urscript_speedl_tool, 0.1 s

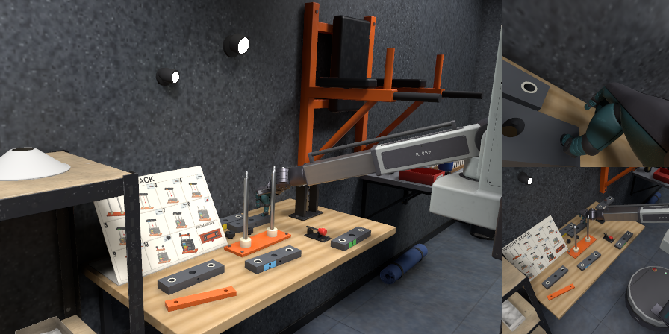R 57 545 1673, -4 96 26, -44 -25 86, 38, tips 27 7 121, 15 84 123, 6 36 87, -9 31 78, -18 32 70. Base. Camera 586, 0 21 98, 100 -2 0

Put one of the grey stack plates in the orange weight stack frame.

speedl(in_tool([-0.071, 0.020, 0.018, -0.01, -0.42, -0.11]), a=5)
rq_move(157)
set_thumb([-0.015, 0.007, 0.001])
set_index([0.000, 0.000, 0.000])
set_middle([0.000, 0.000, 0.000])
set_ring([0.000, 0.000, 0.000])
set_little([0.000, 0.000, 0.000])
set_base([0.000, 0.000, 0.00])
